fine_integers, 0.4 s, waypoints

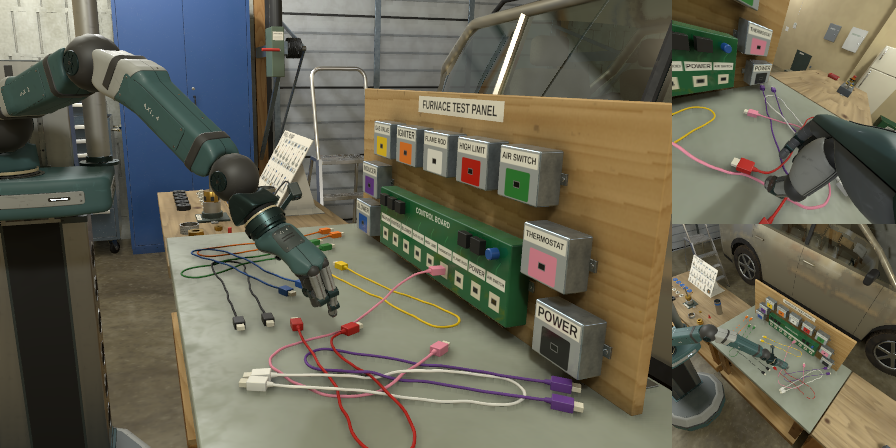R 633 521 59, -8 34 -94, 96 26 2, 18, tips 15 24 124, 15 70 125, 6 43 74. Base. Camera 1435 280 395, -92 30 -24, 31 95 0
63333,52144,5922,-17219,-22658,-3324,1804,1514,2364,12418,1539,6997,12508,642,4338,7424,0,0,0

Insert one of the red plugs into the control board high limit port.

63684,52123,5480,-16974,-23264,-2579,1801,1529,2364,12423,1497,7034,12512,635,4335,7411,-6,0,6
